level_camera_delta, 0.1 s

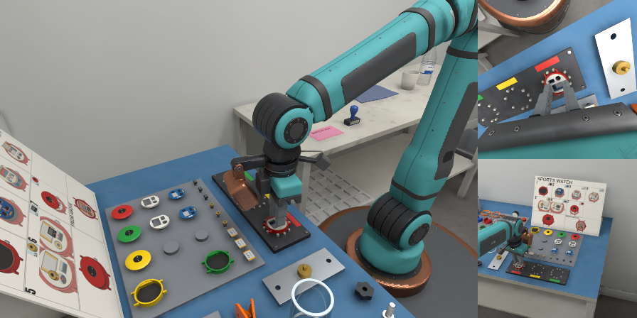R 70 457 498, 0 100 0, 28 0 -96, 22. Camera 1302, -2 53 85, 100 3 0

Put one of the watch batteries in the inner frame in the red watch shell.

R494493492500522500500
